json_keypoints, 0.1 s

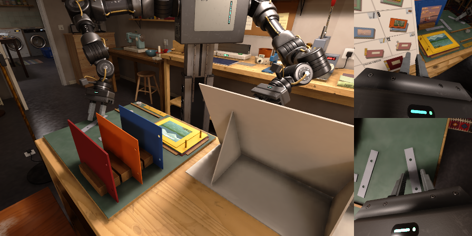R 419 -596 30, 47 -28 -84, -50 -86 0, 39. L 665 -68 135, 20 -86 -48, -98 -14 -15, 15. Base. Camera 1156 -391 413, -86 17 -48, 19 98 0
{"right": {"points": [362.8, -562.5, 130.8, 434.1, -570.5, 30.3, 404.6, -621.0, 30.4]}, "left": {"points": [641.8, 34.8, 192.5, 648.3, -70.2, 132.4, 682.4, -65.3, 137.5]}, "base": [0.0, 0.0, 0.000]}

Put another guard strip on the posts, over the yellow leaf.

{"right": {"points": [362.4, -562.4, 127.7, 433.8, -570.4, 27.2, 404.3, -621.0, 27.3]}, "left": {"points": [641.5, 35.0, 192.7, 648.0, -70.1, 132.6, 682.1, -65.1, 137.8]}}
